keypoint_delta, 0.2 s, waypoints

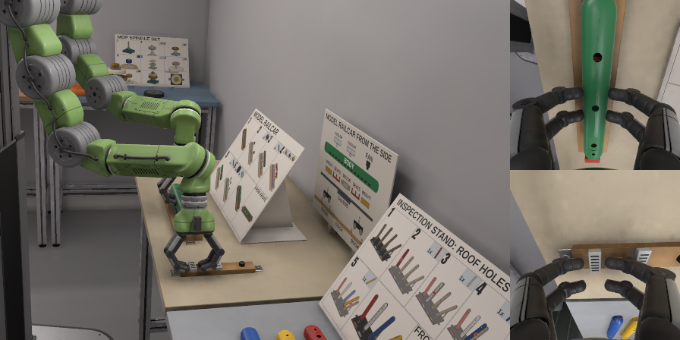R -79 666 1165, 7 96 -25, 96 0 27, 26, tips 18 -21 130, 18 21 130, -18 21 130, -18 -21 130. L -149 641 1496, 0 100 0, 96 0 28, 30, tips 18 24 129, 18 -22 130, -18 -22 130, -18 23 130. Base. Camera 681, 3 33 94, 100 -9 0

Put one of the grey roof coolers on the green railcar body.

R500501500497499499505499501t500499501i500501501m500500500r500499500 L498501500485499496514499504t500493496i500512494m500513494r500486493 B500500500
